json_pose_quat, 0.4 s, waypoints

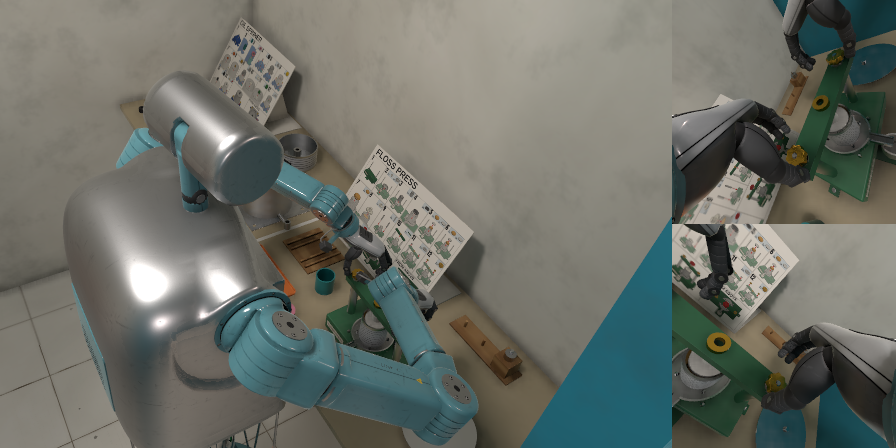R 474 -100 202, 0 0 -100, 100 1 0, 61, tips 13 5 124, 24 81 125, 7 81 125. L 473 79 202, 1 0 -100, -83 56 -1, 60, tips 18 -6 125, 24 -81 125, 6 -81 125. Base. Camera -200 -653 1264, 45 58 -68, 84 -53 10
{"right": {"position": [0.474, -0.100, 0.202], "rotation": [0.002, 0.705, 0.710, 0.000], "gripper": 0.061, "thumb": [0.013, 0.005, 0.124], "index": [0.024, 0.081, 0.125], "middle": [0.007, 0.081, 0.125]}, "left": {"position": [0.473, 0.079, 0.202], "rotation": [0.002, -0.468, 0.884, -0.002], "gripper": 0.060, "thumb": [0.018, -0.006, 0.125], "index": [0.024, -0.081, 0.125], "middle": [0.006, -0.081, 0.125]}, "base": [0.000, 0.000, 0.000]}

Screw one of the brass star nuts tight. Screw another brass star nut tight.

{"right": {"position": [0.458, -0.104, 0.202], "rotation": [-0.002, 0.707, 0.707, 0.001], "gripper": 0.055, "thumb": [0.015, 0.012, 0.124], "middle": [0.007, 0.082, 0.125]}, "left": {"position": [0.458, 0.086, 0.202], "rotation": [0.002, -0.467, 0.884, 0.003], "gripper": 0.054, "thumb": [0.015, -0.012, 0.125]}, "base": [0.001, 0.000, -0.001]}
